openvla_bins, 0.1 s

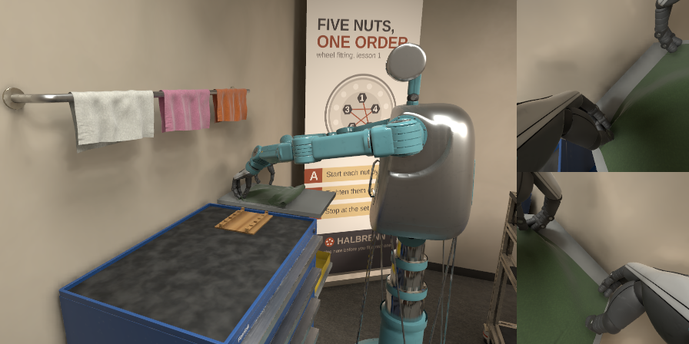R 29 47 1661, -3 97 25, -94 -11 32, 47, tips 15 16 124, 21 77 125, 4 78 125. L -70 103 1487, -1 97 26, 87 13 -47, 2, tips 15 -38 124, 21 -56 125, 4 -56 125. Base. Camera 1439, -1 -97 -24

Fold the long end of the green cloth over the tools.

128 130 128 128 128 128 124 128 128 128 128 128 128 128 128 128 128 128 128 128 128 128 9 128 128 128 128 128 128 128 128 128 128 128 128
